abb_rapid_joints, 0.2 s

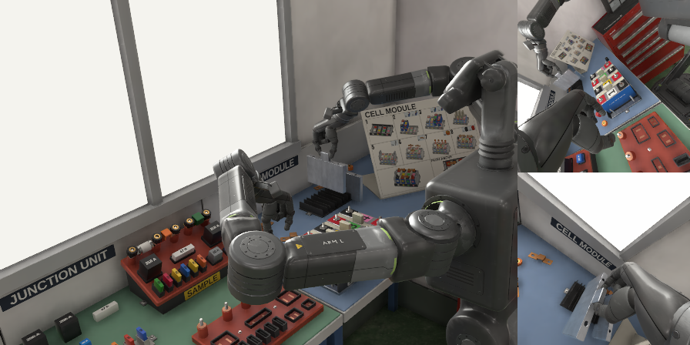R joints 121 35 -117 86 84 -58 54, 609 -184 1058, 0 0 -100, 100 1 0, 15, tips 15 26 124, 15 68 125, 7 45 62, -10 42 56, -22 41 51. L joints 105 65 -90 104 126 -75 -52, 408 233 1052, 0 0 -100, -1 100 0, 24, tips 15 -19 124, 15 -74 126, 6 -43 74, -10 -40 66, -22 -39 59. Torso joints 284. Base. Camera -412 1020 1724, 68 -61 -41, -69 -72 -8
T_ROB_R: MoveAbsJ [120.6,35.0,-116.5,86.1,83.7,-57.9,54.1], vmax, fine, tool0;
T_ROB_R: g_MoveTo 14.9;
T_ROB_R: Set_thumb [15.0,26.3,124.2];
T_ROB_R: Set_index [14.7,67.6,124.9];
T_ROB_R: Set_middle [6.8,44.9,62.4];
T_ROB_R: Set_ring [-9.6,41.7,56.4];
T_ROB_R: Set_little [-21.8,41.3,51.1];
T_ROB_L: MoveAbsJ [104.9,64.9,-90.1,103.7,126.4,-75.4,-51.6], vmax, fine, tool0;
T_ROB_L: g_MoveTo 24.2;
T_ROB_L: Set_thumb [15.1,-19.3,124.4];
T_ROB_L: Set_index [14.8,-73.9,125.6];
T_ROB_L: Set_middle [6.4,-43.1,73.6];
T_ROB_L: Set_ring [-9.8,-40.2,66.1];
T_ROB_L: Set_little [-21.6,-39.2,59.1];
Set_torso [284.0];
Set_base [0.0,0.0,0.0];

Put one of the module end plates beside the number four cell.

T_ROB_R: MoveAbsJ [126.8,37.7,-115.9,96.6,84.2,-62.8,60.2], vmax, fine, tool0;
T_ROB_R: g_MoveTo 0.0;
T_ROB_R: Set_thumb [16.9,45.4,118.8];
T_ROB_R: Set_index [17.8,48.6,119.0];
T_ROB_R: Set_middle [6.9,45.1,62.3];
T_ROB_R: Set_ring [-10.6,42.7,55.5];
T_ROB_R: Set_little [-21.5,41.4,51.0];
T_ROB_L: MoveAbsJ [104.8,64.9,-90.1,103.6,126.3,-75.4,-51.6], vmax, fine, tool0;
T_ROB_L: g_MoveTo 24.6;
T_ROB_L: Set_thumb [15.3,-18.5,124.6];
T_ROB_L: Set_index [14.8,-73.8,125.6];
T_ROB_L: Set_middle [6.4,-43.3,73.3];
T_ROB_L: Set_ring [-9.8,-40.3,66.1];
T_ROB_L: Set_little [-21.4,-39.2,59.1];
Set_base [-0.1,0.0,0.0];
